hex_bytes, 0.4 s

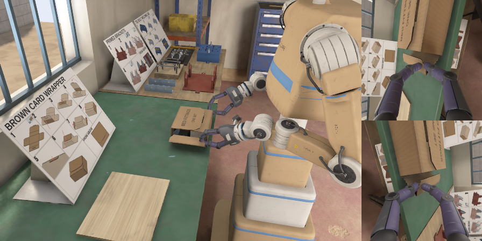R 146 611 1097, -83 54 -9, -54 -78 32, 2, tips 0 -12 147, 0 6 146. L 99 612 860, -72 55 43, 63 77 8, 1, tips 0 11 147, 0 -7 146. Base. Camera 664, 1 52 85, 100 -2 0

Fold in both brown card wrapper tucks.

7BB7AF7C48E47B7767FFD80061A941800A2999B7CA85A7BD72A797888FFF8009EA95B8005CB9A7800800800
